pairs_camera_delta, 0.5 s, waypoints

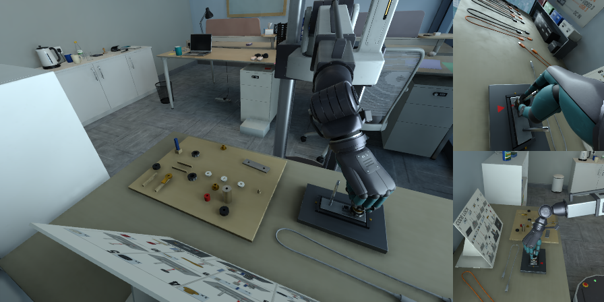R 300 114 453, 14 77 62, 40 53 -75, 7, tips 15 26 122, 16 63 122, 6 33 76, -8 29 69, -17 31 61. Base. Camera 443, -6 -81 -59

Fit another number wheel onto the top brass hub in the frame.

position x=+0 y=+6 z=+5 rotation rx=+0.0 ry=+0.4 rz=+0.4 grip=-7 thumb thumb_x=+0 thumb_y=+1 thumb_z=-1 index index_x=+0 index_y=-1 index_z=-1 middle middle_x=+0 middle_y=+0 middle_z=+0 ring ring_x=+0 ring_y=+0 ring_z=-1 little little_x=+1 little_y=+0 little_z=-1 | base forward=+0 left=+0 turn_left=+0.0
